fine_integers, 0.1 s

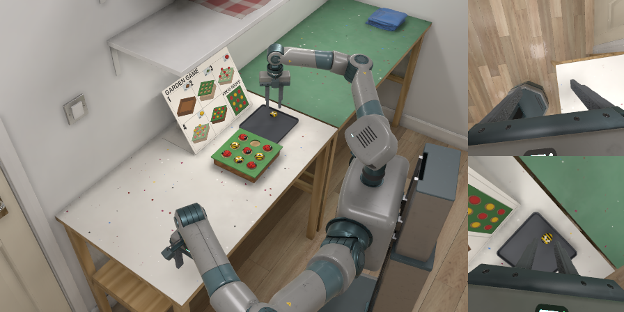R 554 -560 67, 0 0 -100, -92 -40 0, 42. L 446 410 172, 0 0 -100, 97 -24 0, 128. Base. Camera 26 1073 1390, 29 -66 -69, -92 -39 -2
55365,-55998,6739,26262,-17172,-44,4239,44601,41042,17246,24700,19378,42,12800,0,0,0

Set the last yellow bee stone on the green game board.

55231,-56025,6031,26262,-17174,-45,4239,44591,41036,17258,24697,19376,42,12800,-5,7,4
